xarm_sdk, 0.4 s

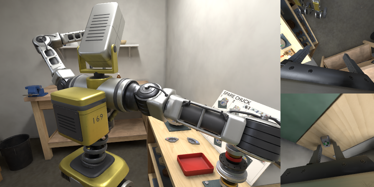R 220 -742 18, 40 5 -92, -13 99 0, 36. L 331 316 411, 0 0 -100, 0 100 0, 110. Base. Camera -373 -436 509, 82 49 -28, 51 -86 -3
right.set_servo_cartesian([219.6, -742.4, 18.5, 179.9, 23.6, -172.6])
right.set_gripper_position(278)
left.set_servo_cartesian([331.2, 315.7, 410.8, -180.0, 0.0, -179.9])
left.set_gripper_position(850)
base.move(0.0, 0.0, 0.0)

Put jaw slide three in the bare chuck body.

right.set_servo_cartesian([219.8, -742.5, 18.4, 179.9, 23.6, -172.6])
right.set_gripper_position(9)
base.move(-0.1, 0.0, 0.0)
